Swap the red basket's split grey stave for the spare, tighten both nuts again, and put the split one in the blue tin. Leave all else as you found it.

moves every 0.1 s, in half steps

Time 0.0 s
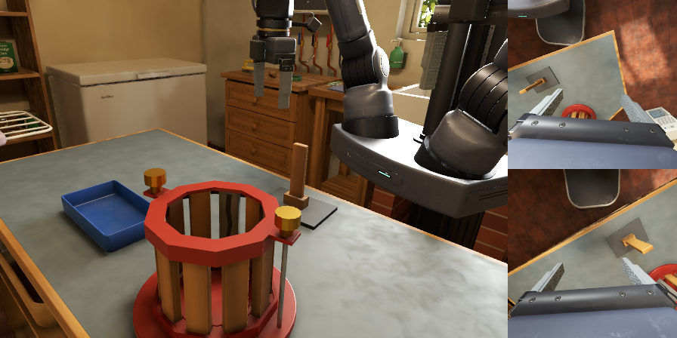C524 R510543441500600500540500408110e543459507 L567522361500600500540500408110e635454399

R501498502 L501498502
B501499495
B503496483
B505493467
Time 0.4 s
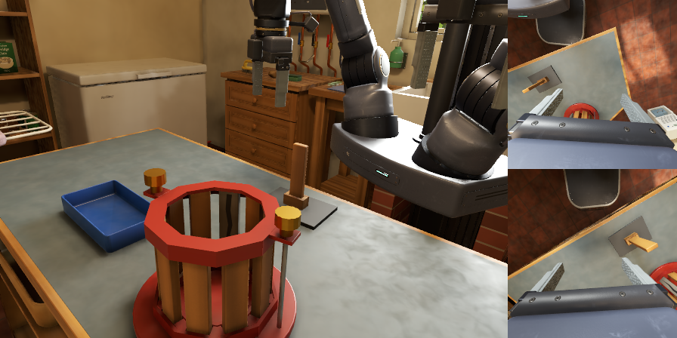C524 R508543445500600500537500407110e543459509 L562522363500600501537500407110e632454399

R499500504 B507489453
B509486441
B511484432
B511484430
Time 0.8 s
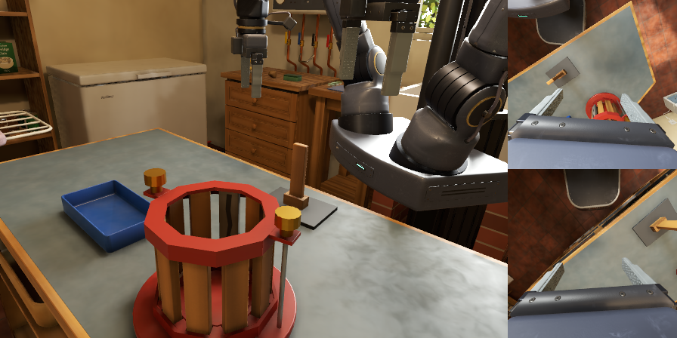C524 R498543469500600500520500402110e544459524 L536522378500600500520500402110e614454401

B511484430
B510485434
B509488445
B507491458
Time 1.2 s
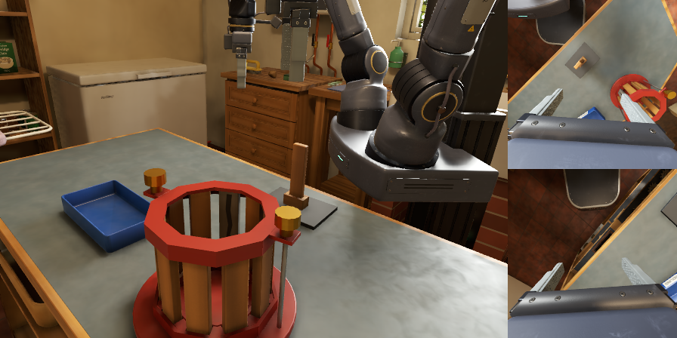C524 R492543494500600500502500400110e548459541 L514522398501600500502500400110e593454407

B504494475
hold
hold
hold
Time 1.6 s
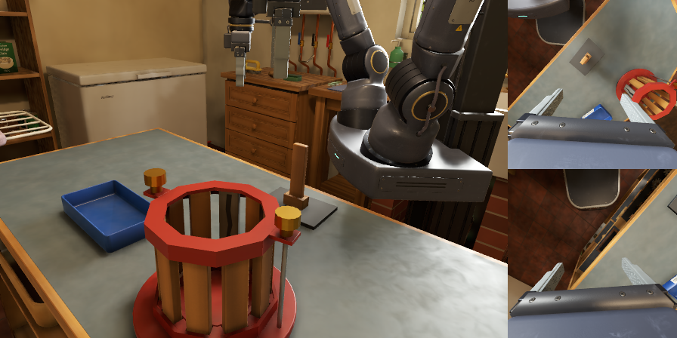C524 R492543498500600500499500400110e550459545 L511522402500600500499500400110e588454409

hold
hold
hold
hold
L502504480500516500460
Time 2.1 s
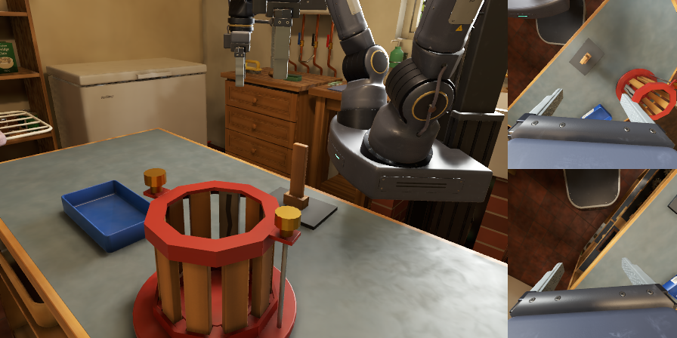C524 R492543498500600500499500400110e549459545 L511522402500600500499500400110e588454409

L503510455500534500460
L503518428500554500460
L503522407500570500500
L502526391501582502460
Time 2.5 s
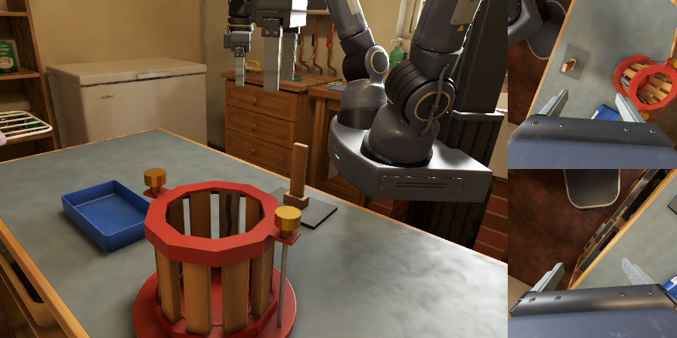C524 R492543498500600500499500400110e549459545 L511526387501600501463501407083e585454409

L502530382499588502460
L502530378498592501472
L502530378498594501500
L503530380498592501500
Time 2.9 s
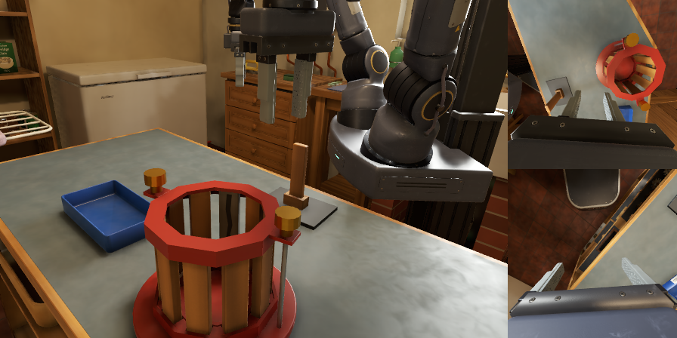C524 R492543498500600500499500400110e549459545 L511532361501600501413501450042e574457405

L503528380499590502500
L501526389499586502500
L502524403498576501500
L501518429498558501500
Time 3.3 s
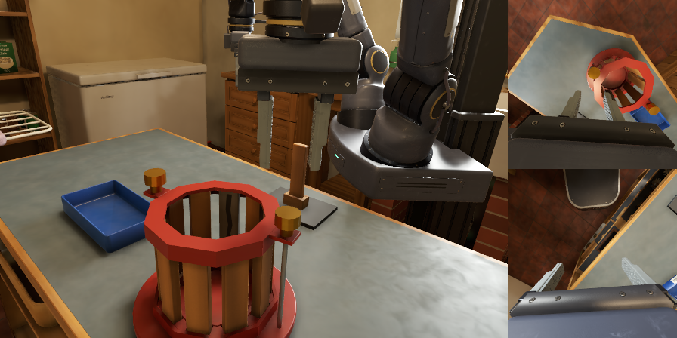C524 R492543498500600500499500400110e549459545 L511539337501600501400500510042e563466394

L501510456498536501500
L502502479498518501500
hold
hold
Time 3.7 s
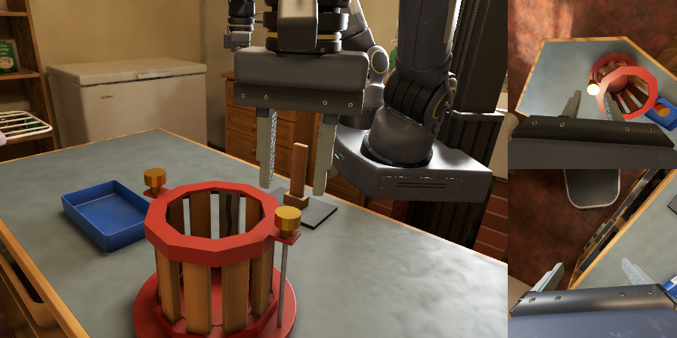C524 R492543498500600500499500400110e549459545 L511540331500600500404500526042e561469391

hold
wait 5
L503496503
L504496505
hold
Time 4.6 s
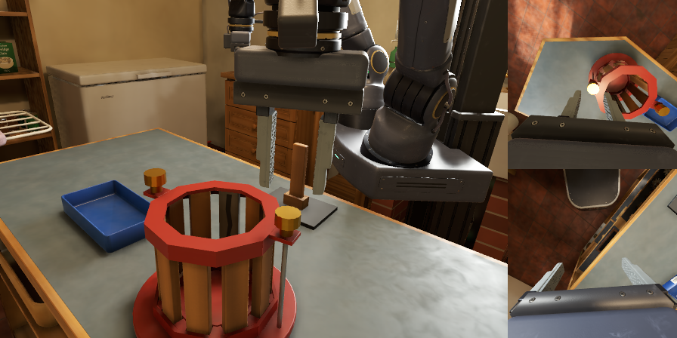C524 R492543498500600500499500400110e549459545 L511540331500600500404500526042e561469391

hold
hold
L501512502501512502500
L501526502501524502500
